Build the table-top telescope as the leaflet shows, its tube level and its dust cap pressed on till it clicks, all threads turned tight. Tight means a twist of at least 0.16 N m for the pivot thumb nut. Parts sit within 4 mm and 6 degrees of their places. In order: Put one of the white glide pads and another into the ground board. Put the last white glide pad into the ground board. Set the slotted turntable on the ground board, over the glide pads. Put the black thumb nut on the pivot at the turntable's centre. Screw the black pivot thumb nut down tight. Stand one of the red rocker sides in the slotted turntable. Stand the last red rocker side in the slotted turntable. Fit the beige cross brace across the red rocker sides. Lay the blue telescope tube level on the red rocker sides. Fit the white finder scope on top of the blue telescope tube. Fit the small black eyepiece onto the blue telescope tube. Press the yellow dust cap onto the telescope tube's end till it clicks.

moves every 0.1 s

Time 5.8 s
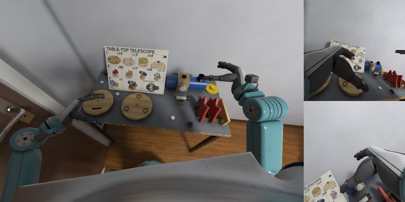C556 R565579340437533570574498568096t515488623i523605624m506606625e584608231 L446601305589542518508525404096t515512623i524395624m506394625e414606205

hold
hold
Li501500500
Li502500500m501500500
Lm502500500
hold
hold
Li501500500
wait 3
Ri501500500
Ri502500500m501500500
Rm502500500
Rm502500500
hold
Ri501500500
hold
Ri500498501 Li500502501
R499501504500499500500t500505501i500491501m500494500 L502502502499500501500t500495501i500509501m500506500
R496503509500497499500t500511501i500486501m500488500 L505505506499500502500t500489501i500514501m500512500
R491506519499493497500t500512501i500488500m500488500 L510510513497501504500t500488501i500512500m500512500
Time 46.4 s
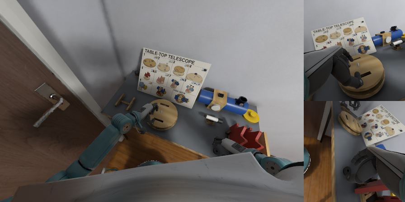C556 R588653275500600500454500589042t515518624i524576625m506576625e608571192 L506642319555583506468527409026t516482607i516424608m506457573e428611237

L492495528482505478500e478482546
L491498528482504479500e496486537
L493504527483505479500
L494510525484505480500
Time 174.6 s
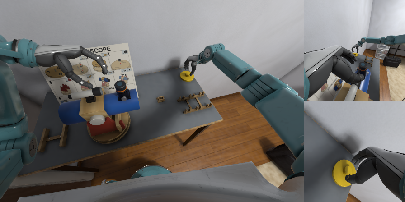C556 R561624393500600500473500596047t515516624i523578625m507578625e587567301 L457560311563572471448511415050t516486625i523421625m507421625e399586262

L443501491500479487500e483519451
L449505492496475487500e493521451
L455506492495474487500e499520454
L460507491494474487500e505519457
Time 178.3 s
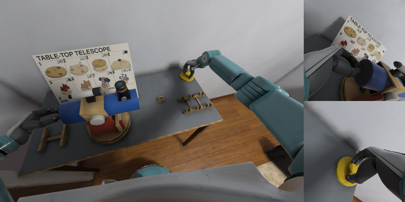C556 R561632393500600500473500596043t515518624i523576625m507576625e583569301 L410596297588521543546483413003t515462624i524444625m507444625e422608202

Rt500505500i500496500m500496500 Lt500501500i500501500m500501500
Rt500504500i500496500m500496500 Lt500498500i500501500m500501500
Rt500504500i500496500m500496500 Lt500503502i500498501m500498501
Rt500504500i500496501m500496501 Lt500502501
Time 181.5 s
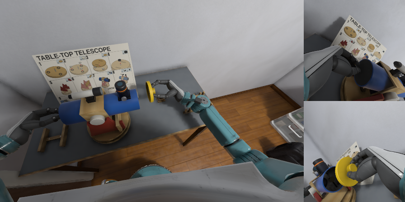C556 R501597325403500474475474593024t515528624i524566625m506567625e585607252 L410596297588521543546483413003t515462624i524445625m506444625e422608202

R479496474
R484498487
R492500496t502521493i498488497m500489496
Rt501517495i498491497m500491496
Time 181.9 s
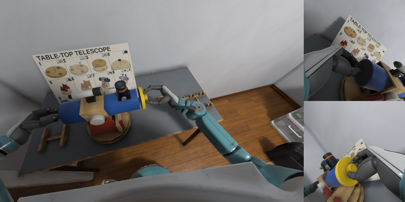C556 R494596318403500474475474593024t515528624i524566625m506567625e584608248 L410596297588521543546483413003t515462624i524445625m506444625e422608202

R500500500m500491497
Rt502517495m500492497
R499500500
R496499500 L503500500e499499496
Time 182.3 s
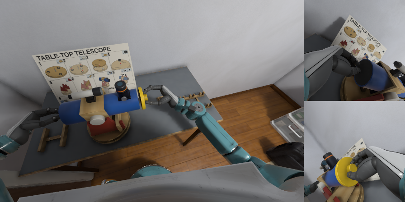C556 R494596318403500474475474593024t515527624i524566625m506567625e584608248 L410596297588521543546483413003t515462624i524445625m506444625e422608202

R492498499 L506500501e498497493
R491499498t502519495i498490498m500491497 L507500501e498497493
R493500498t502519494 L506500501e498497493
R495501498t502520494 L504500501
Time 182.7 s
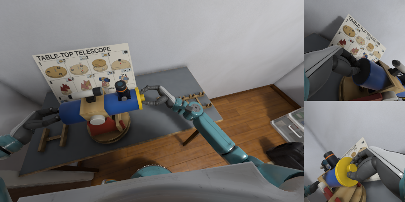C556 R490596317403500474475474593025t516527624i523566626m506567625e582608248 L413596297588521543546483413002t515461624i524445625m506444625e421607199

R496500499i499489497
R496500499t502521493m500490496 L503500501
R496500499 L505500501t500502500
R495500498t502524492i498488496m500489496 L506500502
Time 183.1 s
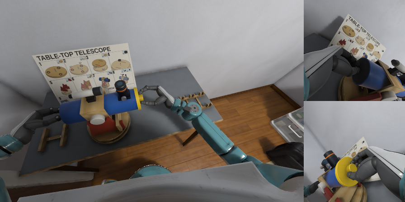C556 R489596317403500475475474593024t516527624i524566626m507567625e582609248 L413596297588521543547483413000t514459623i524445625m506444625e421607199

R493500497t502525492i498487496 L507500502500500500500t501504501
R492500496 L508501502t501506502
R491500496 L510501502
R489501495 L511501503t502509503
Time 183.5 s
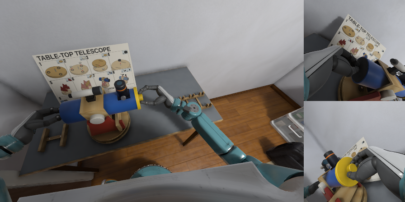C556 R489596317403500475476474594024t516527624i524566625m507567625e581609249 L414596297587521544547484413000t514456622i524444625m506444625e421607199

R488501495 L512501504t502511504
R488501494 Lt502512504
R488501494 Lt503514505
Lt503515505
Lt503517505
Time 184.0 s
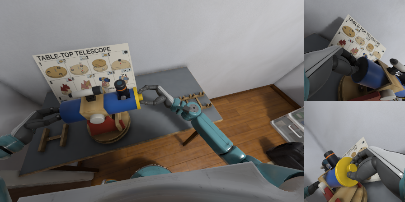C556 R489596318403500475476474594024t516527624i524566625m507566625e581609249 L414596298587521544548484414000t514455622i524444625m506444626e422607198

Lt504519505
Lt504520505
R490501495 L510501503t504521505
R492501495 L508501502t505522505
R494501496 L506501502t505522504
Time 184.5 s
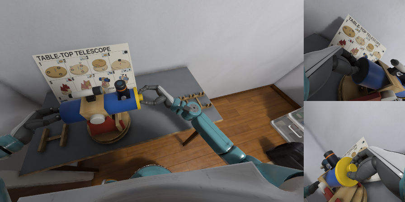C556 R489596317403500475476474593024t516527624i524566625m507566625e581609249 L413596297587521544548484414000t514458624i524444625m506444626e421607198

R496501497e501500501 L505501501t505522503
R498500498e502500501 L504501501
R499500498e501500500 L503500500
R500499499 L500499499t503512502
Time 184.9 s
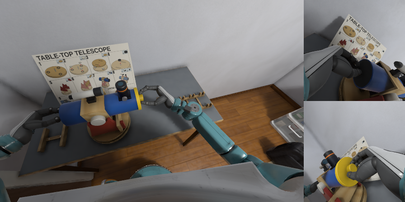C556 R489596317404500473474474593024t516527624i524566625m507567625e583608249 L413596297588521543547483413012t516470626i524444625m506444626e421607198

R500499499 L497499498t503508501
R501499500 L497500499t502503501
R501500500 Lt500497500
Lt497488498
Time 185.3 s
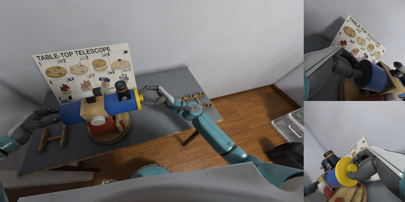C556 R489596317404500474475474593024t515527624i524566625m507567625e583608249 L411596297588521543546483413017t518476627i524444625m506444626e420606199

Lt497487498
Lt498490498
hold
R501500499500501500500
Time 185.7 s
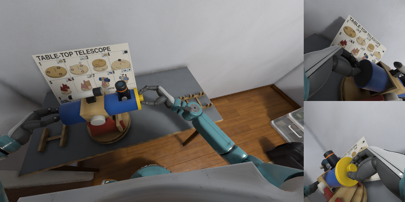C556 R489596317403500474475474593024t515527624i524566625m507567625e583608249 L411596297588521543547483413004t515463625i524444625m506444626e420606199

R501499497
R501499496500502500500
R501500497
R501500497500502500500
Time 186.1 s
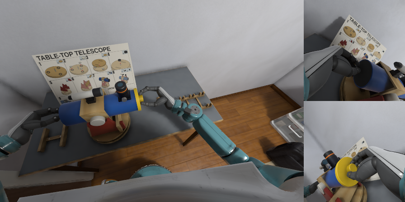C556 R489596316403500476477474594024t515527624i524566625m507567625e583608247 L411596297588521543547483413004t515463625i524444625m506444626e420606199

hold
Rm499488495
R500500501500499500500
R500500502
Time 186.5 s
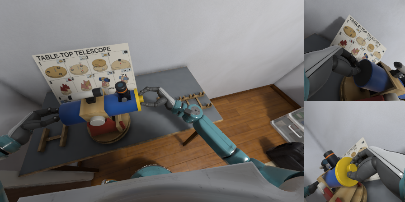C556 R490596315403500476477474594024t515527624i524566625m506567625e583608247 L411596297588521543547483413004t515463625i524444625m506444626e420606199

hold
hold
hold
Rt501513497i499493498m500494498 L496500498
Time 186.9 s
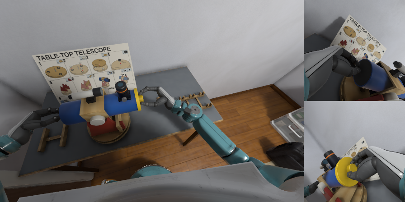C556 R489596316403500476477474594024t515527624i524566625m506567625e583608247 L411596297588521543547483413004t515463625i524444625m506444626e420606199

Rt500501500i500499500m500499500 L489500498500499500500
Rt500499500i500501500m500501500 L480499500500492500500
Rt500499500i500502500m500502500 L472498504500486500500
Rt500499500i500502500m500502500 L471498509500482500500
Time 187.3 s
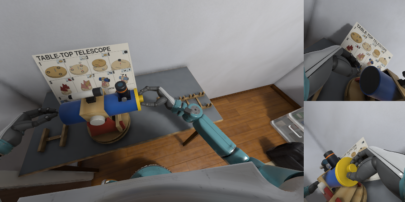C556 R490596316403500476477474594029t515525624i524569626m506569625e583608247 L401596298581521555558483420004t515463625i524444625m506444626e419606198

R501500500t500498500i500503500m500502500 L474498515500482500500
R506500501499500500500t500492500i500508500m500509500 L482498513500487500500
R512500503t500492500i500508500 L489498509500492500500
R522499505m500505500 L495499504
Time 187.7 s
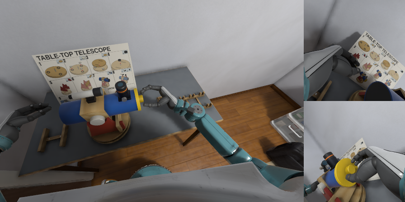C556 R493596316403500476477475594044t515518624i524576626m506577625e585608247 L394595303570521568571483432004t515463625i524444625m506444626e421607201

R530499505
R535497498
R535494491501500500500
R526494489
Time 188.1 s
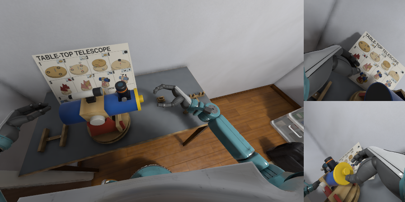C556 R508594315403500476477474594046t515517624i524577626m506578625e592605242 L394595303570521568571483432004t515463625i524444625m506444626e421608202

R516496492
R507498497
R502499499
R500500500
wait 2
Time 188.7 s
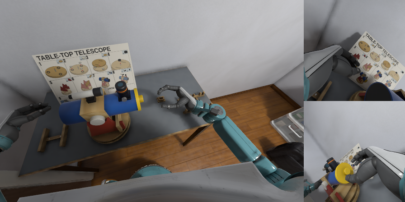C556 R511593314403500476477474594046t515517624i524577626m506578625e595604239 L394595303570521568571483432004t515463625i524444625m506444626e421608201

hold
hold
R500501500
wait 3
Lt500505500i500494500m500495500
Lt500511500i500489500m500489500
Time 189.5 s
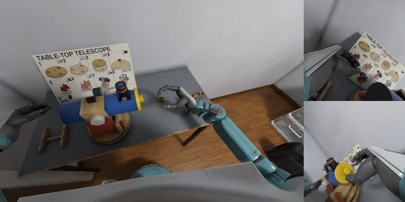C556 R511594314403500476477474594046t515517624i524577626m506578625e595604239 L394595303570521568571483432006t515463625i524443625m506442626e421608201

Lt500516500i500484500m500485500
Lt500517500i500484500m500484500
Lt500511500
hold
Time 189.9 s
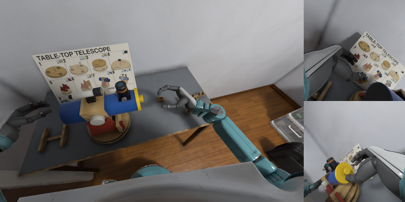C556 R511594314403500476477474594046t515517624i524577626m506578625e595604239 L394595303570521568571483432042t515482625i524424625m506424626e421608201

hold
hold
hold
hold
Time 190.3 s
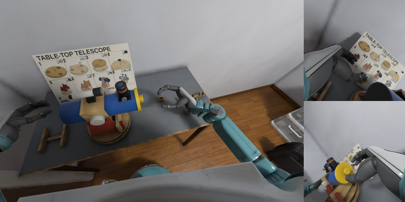C556 R511593314403500476477474594046t515517624i524577626m506578625e595604239 L394595303570521568571483432045t515483625i524423625m506423626e421608201

hold
hold
hold
hold
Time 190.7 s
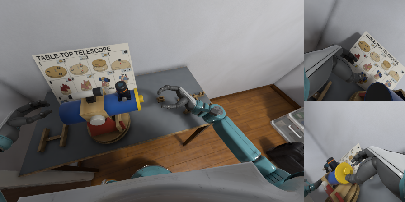C556 R511594314403500476477474594046t515517624i524577626m506578625e595604239 L394595303570521568571483432045t515483625i524423625m506423626e421608201

done
